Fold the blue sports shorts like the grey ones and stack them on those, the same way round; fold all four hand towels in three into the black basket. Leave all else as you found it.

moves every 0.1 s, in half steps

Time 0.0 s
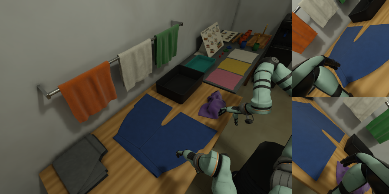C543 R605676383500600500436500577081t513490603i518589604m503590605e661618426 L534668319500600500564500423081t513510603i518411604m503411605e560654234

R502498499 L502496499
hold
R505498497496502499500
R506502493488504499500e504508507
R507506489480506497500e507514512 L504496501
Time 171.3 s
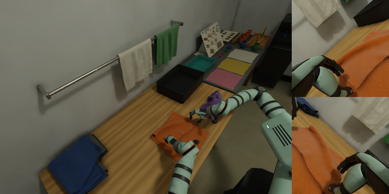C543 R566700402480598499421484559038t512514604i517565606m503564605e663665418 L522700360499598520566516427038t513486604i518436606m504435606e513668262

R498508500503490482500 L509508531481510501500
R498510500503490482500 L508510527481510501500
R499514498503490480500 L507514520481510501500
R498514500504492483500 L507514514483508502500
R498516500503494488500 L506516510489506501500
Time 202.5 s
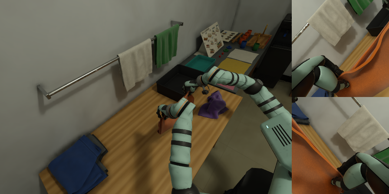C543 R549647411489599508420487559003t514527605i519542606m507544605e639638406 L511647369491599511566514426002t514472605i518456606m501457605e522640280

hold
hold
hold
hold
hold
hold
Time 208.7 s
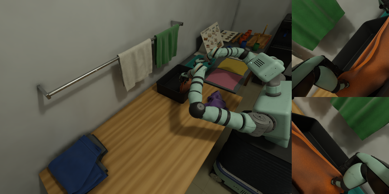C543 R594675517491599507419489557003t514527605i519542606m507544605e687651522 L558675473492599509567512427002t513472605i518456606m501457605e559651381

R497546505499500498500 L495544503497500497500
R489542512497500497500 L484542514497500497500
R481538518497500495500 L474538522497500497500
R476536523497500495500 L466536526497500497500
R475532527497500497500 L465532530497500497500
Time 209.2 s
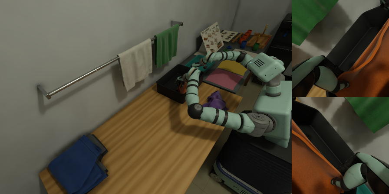C543 R589687521495600504419494558003t514527605i519542606m507544605e683657522 L552688478496600505568506427002t514472605i518456606m501457605e559658385

R472530528497500497500 L468530529497500497500
R470528529499500498500 L466526528497500497500
R470528529499500498500 L466526528497500497500
R470528529499500496500 L466528528
R470530529499500496500 L466528528499500498500
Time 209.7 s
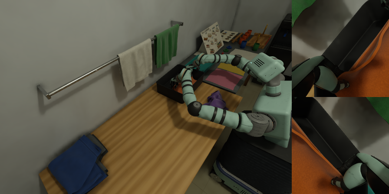C543 R580696529499600501418499558003t514527605i518542606m507544605e675663519 L543696487499600501567501426002t514472605i518456606m501458605e561663394

R470530529499500498500 L468530529497500497500
R470530527497500497500 L468532527
R475530527 L471530524498498500500
R478528523499500498500 L474526522499498498500
R483522518 L481520516498500500500
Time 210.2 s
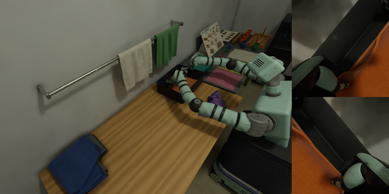C543 R572705537503600497418504558003t514527605i518542605m507543605e664667513 L534705495503600498568497427002t513472605i518456606m501458605e567668405

R489514512 L487512509498500500500
R497506505 L493504502500500500500
hold
R502498499500500498500
hold
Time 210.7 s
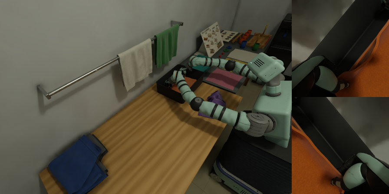C543 R570707538503600498418504558003t514527605i518542605m507543605e661668511 L533707496503600497568496426002t514472605i518456606m501458605e569669408

hold
hold
Rt503532486i496478488m497490495 Lt503467484m503510494
R504496499t501520492i498489495m497498498 L500496498t502479491i498512494m502502497
R502496500t499497500i500514502m497514501 Lt500503499i500489501m501484501
Rt499480500i501529501m498523501 L498496500t499520500i501475500m500474501
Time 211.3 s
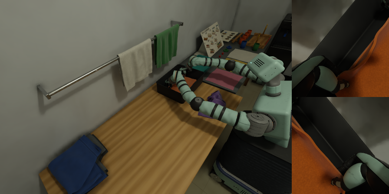C543 R570707538503600498418504558007t513527605i518545606m505547605e661668511 L533707496503600497568496426006t513472604i516453606m502453605e569669408

R500498500t499477500i499528499m498526500 L498496500t499525500i502475500m501473500
R500496500t500480499i499520497m499518499 L500496500t499522500i501479498m502483499
R500496500t500492499i499508498 L500496500t500509499i500491498
R500496500 Li500497499
R500496500t500501500 L500496500t500499500
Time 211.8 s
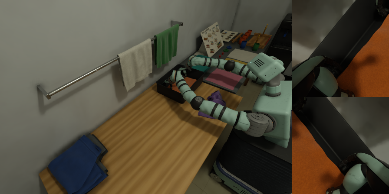C543 R569707539503600498418504558055t513505604i518573605m503573605e659668509 L532707497503600497568496426056t513495604i518427605m504427605e570668410

R500496500 L500496500
R500494500 L500496500m499500500
R500494498 L500494500
R500494498
R502490499 L503490497
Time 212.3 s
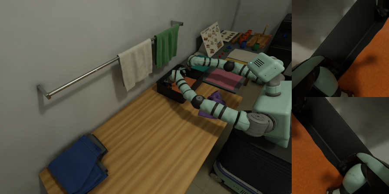C543 R568706540503600498418504558055t513506604i518573605m503573605e658668508 L531706498503600497568496427055t512494604i518427605m503427605e571668412

R503482497 L503482497
R505474497 L503474497
R505464497 L503464495
R505454497 L505454495
R505448495 L505446495
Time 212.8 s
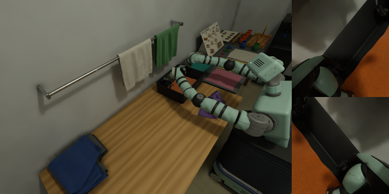C543 R568699540503600498418504558055t513506604i518573605m503573605e657664507 L531699498503600497568496427055t512494604i518427605m503427605e572664413

R505442495 L506442493
R508440494 L506442491
R508444492 L508446492
R508466494 L508464494
hold
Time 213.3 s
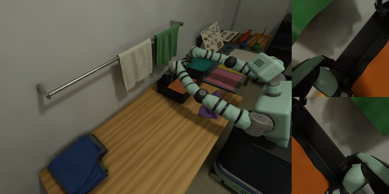C543 R569686540503600498418504558055t513506604i518573605m503573605e656658505 L531686497503600497568496427055t512494604i518427605m503427605e574657414

hold
hold
R509484488501500502500t500503500i500496500m500497500 L509486488502502500500t500497500i500503500m500503500
R516470477t500509500i500491500m500492500e517488513 L518470478501504502500t500492500i500509500m500508500
R524456465501498502500t500503500i500495500m500494500 L525456467501506502500t500499500i500502500m500503500e475486467
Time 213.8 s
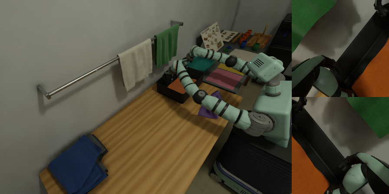C543 R570683538502600499418503558049t513509604i518569605m503570605e659656508 L533683496501600498567497426049t513492605i518430605m503430605e572657410

R530448456501498502500t500509500i500495500m500498500 L531450460504510501500t501491500i500505500m500503500
R534456447501498504500t500501500i500498500m500498500 L536458456504512501500t500499500i500502500m500502500
R536474441501498504500t500504500i500495500m500495500 L538474450502514500500t500496500i500505500m500505500
R537488437501496504500t500503500 L536486447502516500500t500496500i500505500m500505500
R539494436503496505500t500502500i500499500m500499500 L537494445502518500500m500504500
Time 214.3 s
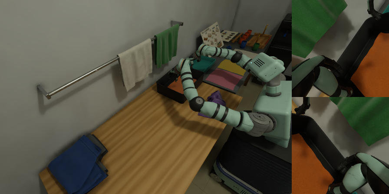C543 R579675523498600501417497556036t513515605i518563605m503564605e671653515 L542674484499600501557502418037t513486605i518436605m503436605e562655394

R540496434503496505500t501514498i500492499m500496499 L538498442502518499500t501489498i500508499m500504499
R541496430501496502500t500501500i500499500m500498500 L538496440502518499500t500499500i500501500m500501500
R541496428501496502500t500506499i500496500m500497500 L536496439502518500500
R540496426501496504500t499495501i500503501m500500501 L537498437500518500500
R540496424501496504500 L537498437500520498500
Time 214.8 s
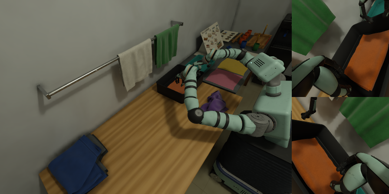C543 R589674504493600505416491553026t513521604i518559605m503561605e679650519 L552674467497600504543505410031t513482605i518439605m503438605e557657375

R542496424503494505500 L535498435502520499500
R540498426t500498500i500501500 L535496435502518499500
R536496431501496502500 L534496441500516498500
R529496443 L525498453500512500500
R521496460500498502500 L517498467500508500500
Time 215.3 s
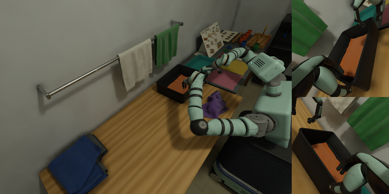C543 R599674486488599507414486550032t512517605i518561606m503561606e682645518 L560674451497600507528507404032t513483605i518439605m503438605e556658357

R512498478 L511496482
R505498495500500500500
hold
hold
hold
hold
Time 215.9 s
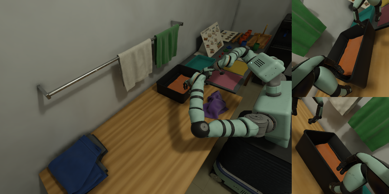C543 R600674483488599507414486549032t512517605i518561606m503561606e681644518 L561674449498600507527507404032t513483605i518439605m503438605e557658355

R500496498 L502496500
L501496502
hold
hold
hold
B498502498
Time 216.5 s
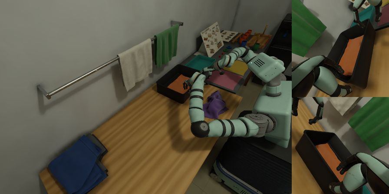C543 R600674483488599507414486549032t512517605i518561606m503561606e681644518 L561674449498600507527507404032t513483605i518439605m503438605e556658356

B494507492
B487515484
B480524476
B474531468
L500496492 B469537462
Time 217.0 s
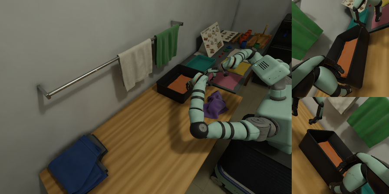C543 R607674477488599508418486555032t512517605i518561606m503561606e691644505 L566674446498600507520507402032t513483605i518439605m503438605e554657353

B465543456
B462547452
B460550450
B459551449
B459550448
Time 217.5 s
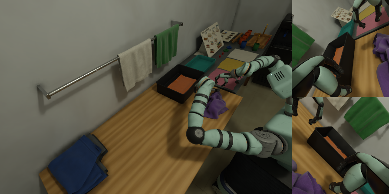C543 R623674458490599510430486570032t512517605i518561606m503561606e710644471 L577674436500600507501507400032t513483605i518439605m503438605e548658346

B461548450
B464546454
B467541459
B471535464
B476528471
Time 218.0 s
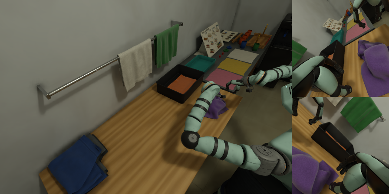C543 R633674439492599512442486581032t512517605i518561606m503561606e722644437 L584674425501600507484507401032t513483605i518439605m503438605e541658342

B483521479
B490512487
B496505495
hold
hold
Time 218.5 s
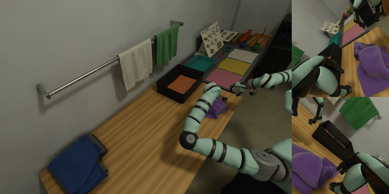C543 R636675435492599512446486583032t512517605i518561606m503561606e724645428 L586675422501600507480507402032t513483605i518439605m503438605e539658341

hold
hold
hold
hold
R502500499
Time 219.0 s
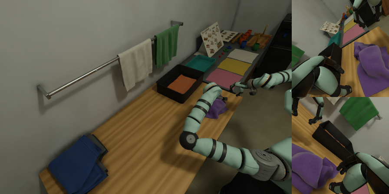C543 R636674434492599512446486583032t512517605i518561606m503561606e724644428 L586674422501600507480507402032t513483605i518439605m503438605e539658340

R501506494 L502508499500502500500
R503516488 L500520498500504500500
R504532485500498500500 L500532500500506500500
R503542482 L500544502500508500500
R502550484 L500552502500510500500
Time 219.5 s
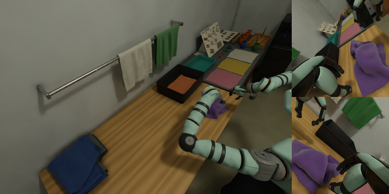C543 R636682432492599512445486582032t512517605i518561606m503561606e724647429 L586682422502600507476507403032t513483605i518439605m503438605e538662339

R502554484500498500500 L500554502500512500500
R503556486 L500554502500512500500
R502556490500498500500 L501552502500510500500
R501556494 L501550502500508500500
R501556496 L501550502500508500500
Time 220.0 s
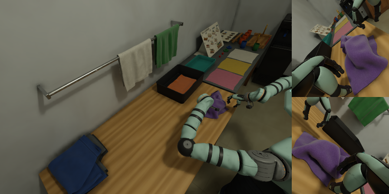C543 R636698429492599512444486582032t512517605i518561606m503561606e723656431 L585698423503600506466507406032t513483605i518439605m503438605e537671338

R500552498 L503546503502506500500
R500548500 L505540503502504500500
R500536500 L504528501500504500500
R502524500 L502518500
R502510500 L502508500
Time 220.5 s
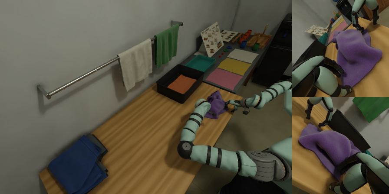C543 R636710429492599512444486582032t512517605i518561606m503561606e722665432 L586708424503600507462507408032t513483605i518439605m503438605e537677338

hold
L502496499
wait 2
R500498502
R497498505 L502498499
R494498509 L502502500
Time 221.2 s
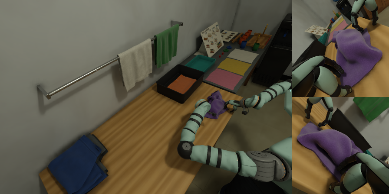C543 R635711430492599512444486582032t512517605i518561606m503561606e722666432 L586709424503600507462507408032t513483605i518439605m503438605e537677338

R493498511 L502504500
R493500511 L502504499
R494502507 L502506499
R497504503 L502508499
R500504500498500500500 L502508499
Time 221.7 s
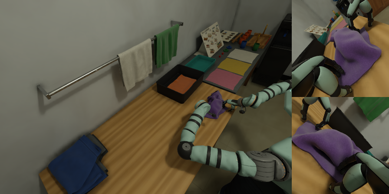C543 R633712433493599512444486582032t512517605i518561606m503561606e721667432 L586711425503600507462507408032t513483605i518439605m503438605e538678338

R502504499 L502506499
R502504499498500500500 L500504500
L500502500
hold
hold
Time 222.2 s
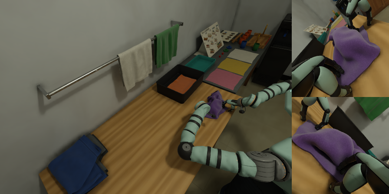C543 R633712433493599510444488582031t512518604i518561606m503561606e721667432 L586713425503600507462507408032t513483605i518439605m503438605e538679338

R500502500497500497500t500502501i500496500m500497500 L502498500t500497500i500503500m500503500
R500502502495500497500t500504500i500494500m500494500 L503498503t500495500i500505500m500505500
R499502504493500496500t500505500i500494500 L503498503i500505500m500505500
R499502504493500496500t501507500i500494500m500494500 L503498503t500495500i500505500m500505500
R500502502497500497500i500494500m500494500 L503498503t500495500i500505500m500505500
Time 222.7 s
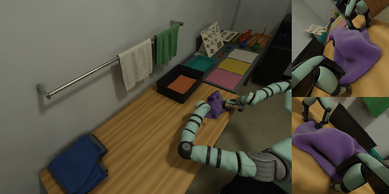C543 R633713434496600504444494582019t513523605i518555606m503555606e720666432 L586713426503600507462507408021t513478605i518444605m503444605e538680339

R500500500t500505500i500494500m500494500 L503498503t500495500i500505500m500505500
Rt500505500i500493500m500494500 Lt500495500i500506500m500505500
R500502500t500506500i500493500m500494500 L504498501t500495500i500506500m500505500
Rt500506499i500492499m500494499 L503498503t500495500i500506500m500505500
R502502500t500506500i500491499m500494500 L503500503t500495500i500507500m500505500
